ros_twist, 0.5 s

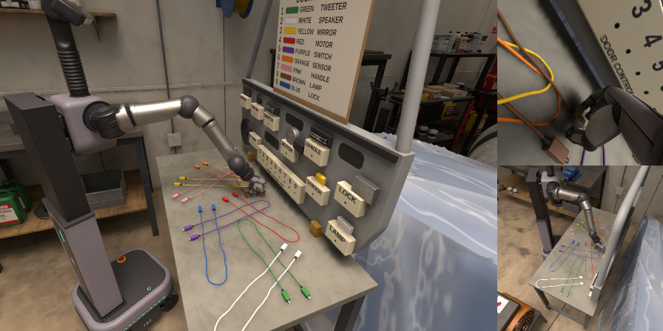R 481 -534 4, -5 -11 -99, 87 -48 1, 4, tips 15 26 91, 16 49 92, 5 36 62, -8 34 55. Base. Camera -293 -1093 673, 69 55 -48, 64 -77 3

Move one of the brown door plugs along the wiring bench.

twist: {linear: {x: 0.000, y: 0.000, z: 0.021}, angular: {x: 0.00, y: 0.00, z: 0.00}}
gripper: {position: 0.000}
thumb: {thumb_x: 0.004, thumb_y: 0.024, thumb_z: -0.018}
index: {index_x: 0.004, index_y: -0.021, index_z: -0.018}
middle: {middle_x: 0.000, middle_y: 0.000, middle_z: -0.006}
ring: {ring_x: 0.000, ring_y: 0.000, ring_z: -0.007}
cmd_vel: {linear: {x: 0.000, y: 0.000}, angular: {z: 0.000}}
